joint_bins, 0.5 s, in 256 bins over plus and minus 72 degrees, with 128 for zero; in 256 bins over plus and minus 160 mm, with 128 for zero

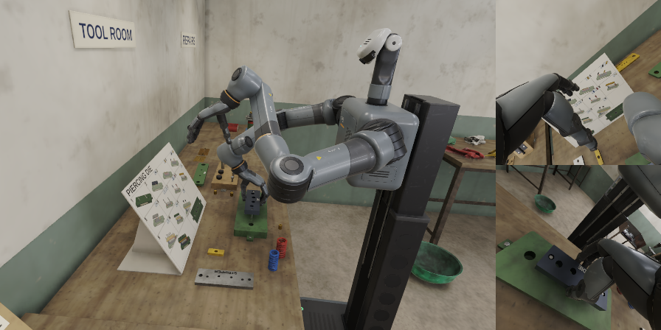R joints 65 36 -71 97 108 -99 -109, 427 -37 75, 0 2 -100, -100 -5 0, 49, tips 17 13 124, 26 79 125, 6 79 125, -15 79 121. L joints 63 46 -39 118 50 -103 65, 576 82 344, 0 0 -100, -100 0 0, 96, tips 17 13 122, 29 -106 123, 6 -107 125, -18 -107 121. Torso joints 684. Base. Camera 385 976 633, 7 -92 -38, -99 -10 6

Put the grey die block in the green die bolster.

126 127 127 126 126 129 126 91 128 128 128 128 128 128 128 128 128 128 128 128 128 128 128 128 128 128 128 255 128 128 128 128 128 128 128 128 128 128 128 128 128 128 128 128
